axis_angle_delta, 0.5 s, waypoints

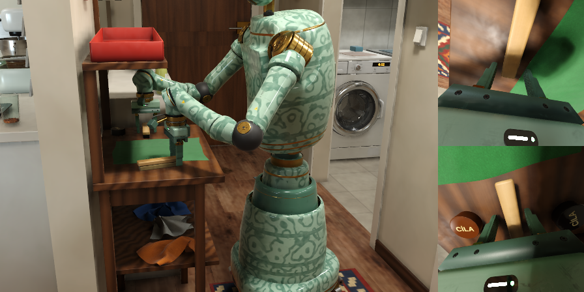R 532 -194 800, 0 2 -100, 100 1 0, 56. L 448 178 801, 1 -1 -100, 20 -98 1, 57. Base. Camera 572 1622 1324, -17 -93 -31, -98 18 0

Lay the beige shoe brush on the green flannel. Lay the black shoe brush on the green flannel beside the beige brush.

right position: 0.0 0.0 -0.1; rotation: -0.88 -0.47 -0.08 0.6; gripper: 2.7
left position: 0.0 0.0 -0.1; gripper: 2.7
base: 0.0 0.0 0.0
